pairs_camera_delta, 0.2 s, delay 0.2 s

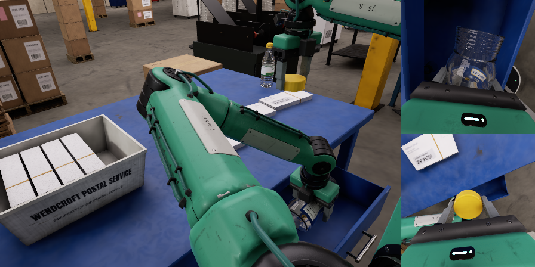R 237 -134 686, 4 86 51, 90 -25 35, 65. L 312 211 743, 20 76 61, 65 37 -67, 77. Camera 1392, -5 -86 -51

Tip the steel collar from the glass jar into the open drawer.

R: position x=+0 y=+0 z=+0 grip=-10 | L: position x=+3 y=+69 z=+37 rotation rx=-7.8 ry=-4.1 rz=+7.9 grip=-10
